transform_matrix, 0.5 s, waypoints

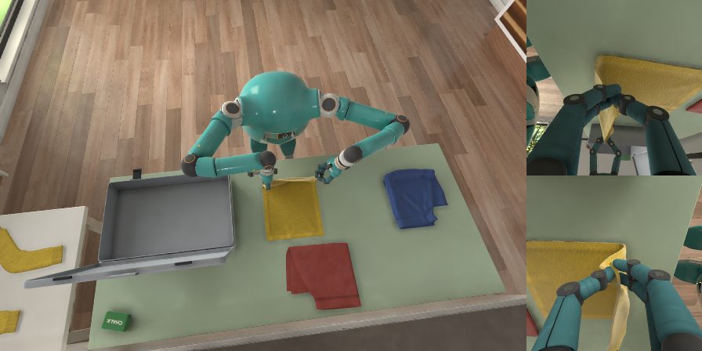R 393 -105 112, -1 0 -100, -100 -3 1, 0, tips 0 -6 142, 12 6 144, -12 8 145. L 400 152 109, -1 -42 -91, 100 3 -2, 0, tips 0 3 142, 12 1 142, -12 -9 146. Base. Camera 876 -189 1269, -41 6 -91, 13 99 0
right matrix: 0.026 -1.000 -0.008 0.393 -1.000 -0.026 0.005 -0.105 -0.005 0.008 -1.000 0.112; gripper: 0.000; thumb: 0.000 -0.006 0.142; index: 0.012 0.006 0.144; middle: -0.012 0.008 0.145
left matrix: -0.037 0.999 -0.007 0.400 0.908 0.031 -0.418 0.152 -0.418 -0.022 -0.908 0.109; gripper: 0.000; thumb: 0.000 0.003 0.142; index: 0.012 0.001 0.142; middle: -0.012 -0.009 0.146
base: 0.000 0.000 0.000

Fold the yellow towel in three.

right matrix: 0.025 -0.995 -0.092 0.435 -1.000 -0.026 0.002 -0.110 -0.005 0.092 -0.996 0.093; thumb: 0.000 0.014 0.130; index: 0.012 -0.008 0.137; middle: -0.012 -0.008 0.137
left matrix: -0.041 0.999 -0.008 0.442 0.907 0.034 -0.420 0.149 -0.419 -0.024 -0.908 0.091; thumb: 0.000 -0.015 0.131; index: 0.012 0.010 0.137; middle: -0.012 0.012 0.135
